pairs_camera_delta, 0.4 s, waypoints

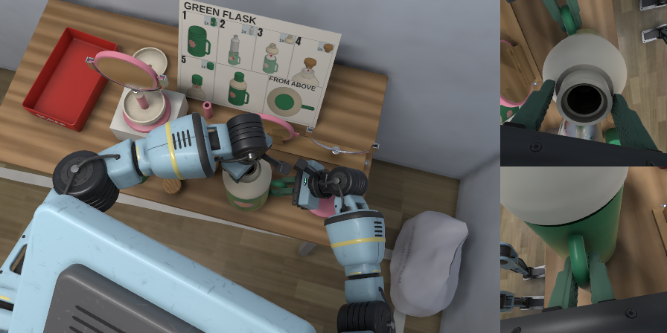R 72 53 1208, -71 8 70, 18 -94 29, 14. L -7 0 1089, -1 28 96, -67 71 -21, 66. Base. Camera 2024, 0 -29 -96

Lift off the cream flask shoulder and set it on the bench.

R: position x=+0 y=+0 z=+0 rotation rx=-0.2 ry=+0.0 rz=-0.1 grip=-13 | L: position x=+0 y=+0 z=+0 rotation rx=+0.0 ry=+0.0 rz=-0.1 grip=-47 | base forward=+0 left=+0 turn_left=+0.0
